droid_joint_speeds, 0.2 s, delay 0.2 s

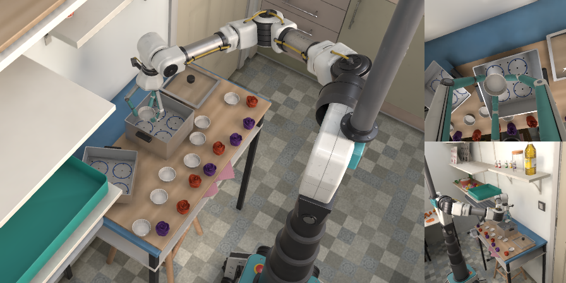R joints 67 39 -76 98 70 -87 -158, 617 -170 136, 6 5 -100, -82 -57 -8, 52, tips 0 -32 200, 28 16 199, -28 17 200. Torso joints 439. Base. Camera 53 949 1640, 17 -58 -79, -92 -38 8

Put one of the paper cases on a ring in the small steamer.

[0.00, 0.00, 0.00, 0.00, 0.00, 0.00, 0.00, 0.72, 0.000, 0.000, 0.000, 0.000, 0.000, 0.000, 0.000, 0.000, 0.000, 0.000, 0.000, 0.000, 0.00]
